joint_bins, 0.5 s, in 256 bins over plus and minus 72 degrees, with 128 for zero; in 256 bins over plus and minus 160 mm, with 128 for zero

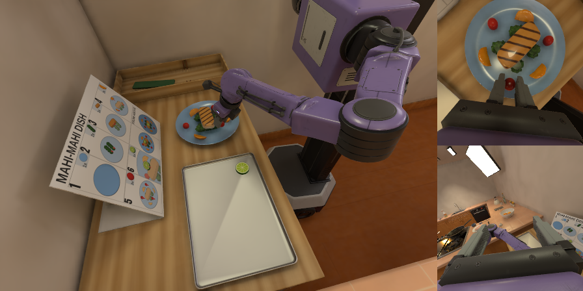R joints 166 38 56 118 56 -20 106, 371 78 554, 22 97 -7, 97 -23 -10, 94. L joints 92 59 78 120 60 69 -3, 482 146 72, 26 -28 -93, -74 -67 0, 24. Torso joints 730. Camera 508 701 593, -1 -64 -77, -99 10 -7

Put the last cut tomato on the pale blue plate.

128 128 128 128 128 128 128 255 120 126 124 123 124 118 130 61 128
